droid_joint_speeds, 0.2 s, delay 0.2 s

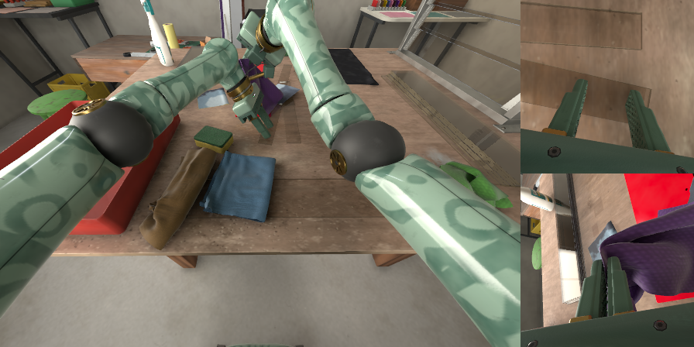R joints 101 -15 -13 42 41 -76 61, 843 37 169, 70 44 -56, 0 -79 -61, 4. L joints 109 -1 -79 28 141 -98 -44, 712 -21 21, -9 -54 -84, -98 19 -1, 41. Torso joints 105. Base. Head 0 50. Camera 261 0 347, 64 0 -77, 0 -100 0

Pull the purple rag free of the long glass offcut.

[-0.02, 0.01, -0.01, 0.13, -0.02, -0.11, 0.02, 0.95, 0.00, -0.01, 0.00, -0.01, 0.00, 0.00, -0.01, 0.63, 0.000, 0.000, 0.000, 0.00, 0.00, 0.00]
